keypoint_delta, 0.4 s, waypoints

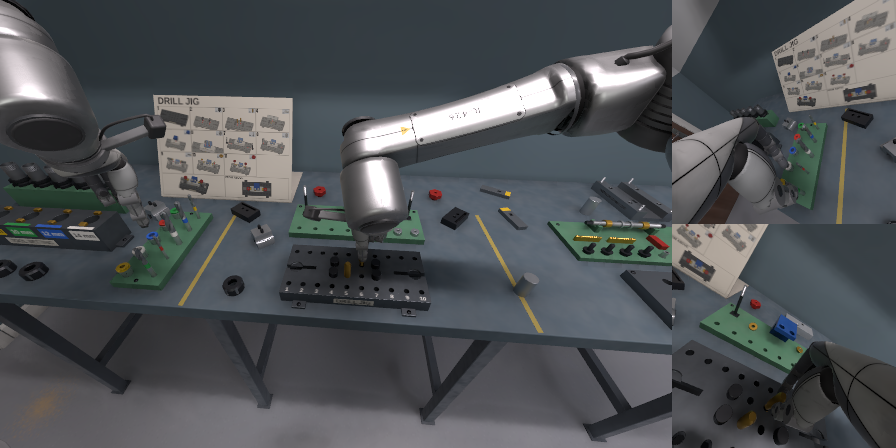R 60 388 373, 0 100 -1, 26 0 97, 3, tips 16 36 134, 17 62 135, 7 48 71, -11 45 63. L -341 273 353, 0 100 0, 64 0 -77, 15, tips 15 -28 134, 16 -73 135, 7 -47 80, -11 -43 71. Base. Head 5 40. Camera 464, 0 65 76, 100 0 0

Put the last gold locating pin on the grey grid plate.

R500505499501499505499499496t501506499i501494498m500500500r500500500 L500500500497500503503500496t500500500i500501500m500501500r500500500 B500500500
